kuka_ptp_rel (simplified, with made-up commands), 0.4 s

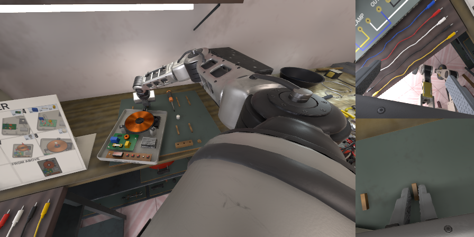R joints 85 44 -114 65 71 -53 -107, 597 -405 827, 33 -27 -90, -62 -78 0, 15. L joints -29 129 35 107 122 -80 35, 403 295 1081, 0 0 -100, 0 -100 0, 110. Torso joints 413. Base. Head -52 45. Camera 90 -64 1289, 44 -56 -71, -79 -62 0

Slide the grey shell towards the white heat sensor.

R: PTP_REL {A1 3.76, A2 2.21, A3 1.08, A4 3.92, A5 0.32, A6 -4.05, A7 -0.82}
SET_base({forward 0.2, left -0.3, turn_left -0.04})
